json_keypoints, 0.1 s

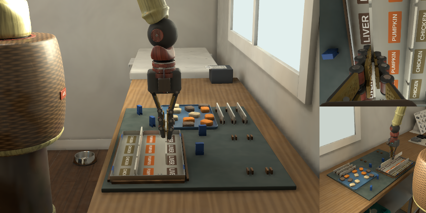R 542 -169 88, 2 0 -100, -100 -3 -2, 3. Camera 583 -1283 487, -5 96 -28, 100 5 -2
{"arm": {"points": [539.7, -169.2, 208.1, 553.4, -168.8, 88.4, 530.1, -169.5, 88.0]}}

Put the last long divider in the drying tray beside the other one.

{"arm": {"points": [522.6, -170.5, 193.8, 534.1, -169.2, 74.0, 514.1, -169.9, 73.7]}}
